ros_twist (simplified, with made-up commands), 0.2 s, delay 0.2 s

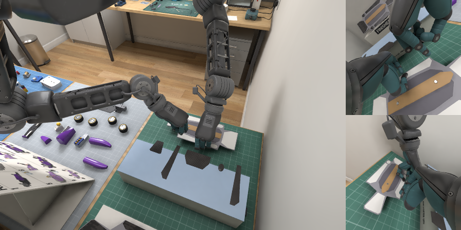R 314 -61 919, 4 6 -100, 100 -2 4, 0, tips 21 44 80, 18 48 125, 6 44 75, -10 40 66. L 405 -62 876, 1 1 -100, 0 100 1, 6, tips 18 -32 107, 18 -63 109, 6 -44 74, -10 -40 66. Base. Camera 468 -461 1470, -27 62 -74, 92 38 -2

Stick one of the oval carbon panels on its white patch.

right_twist: {linear: {x: 0.000, y: 0.000, z: 0.000}, angular: {x: 0.00, y: 0.00, z: 0.00}}
right_gripper: {position: 0.000}
right_thumb: {thumb_x: 0.000, thumb_y: 0.000, thumb_z: 0.000}
right_index: {index_x: 0.000, index_y: 0.000, index_z: 0.000}
right_middle: {middle_x: 0.000, middle_y: 0.000, middle_z: 0.000}
right_ring: {ring_x: 0.000, ring_y: 0.000, ring_z: 0.000}
left_twist: {linear: {x: 0.000, y: 0.000, z: 0.000}, angular: {x: 0.00, y: 0.00, z: 0.00}}
left_gripper: {position: 0.004}
left_thumb: {thumb_x: -0.005, thumb_y: 0.001, thumb_z: -0.007}
left_index: {index_x: 0.000, index_y: 0.000, index_z: 0.000}
left_middle: {middle_x: 0.000, middle_y: 0.000, middle_z: 0.000}
left_ring: {ring_x: 0.000, ring_y: 0.000, ring_z: 0.000}
cmd_vel: {linear: {x: 0.000, y: 0.000}, angular: {z: 0.00}}
